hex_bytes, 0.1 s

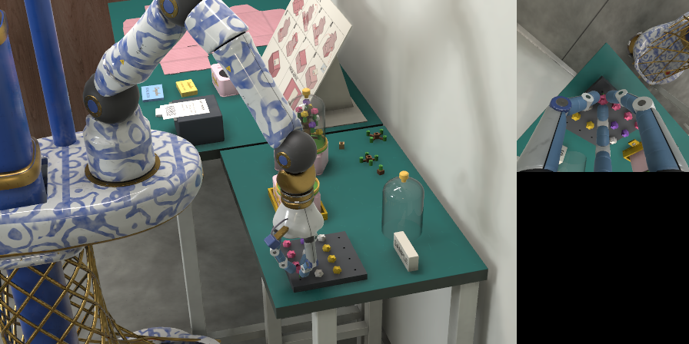R 23 1008 1285, 0 100 0, -46 0 89, 13, tips 0 -14 146, 12 7 146, -13 7 146. Base. Camera 1053, -3 53 85, 100 5 0

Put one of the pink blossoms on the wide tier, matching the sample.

7CF88978F800800800FFF800800800800800800800800800800800800
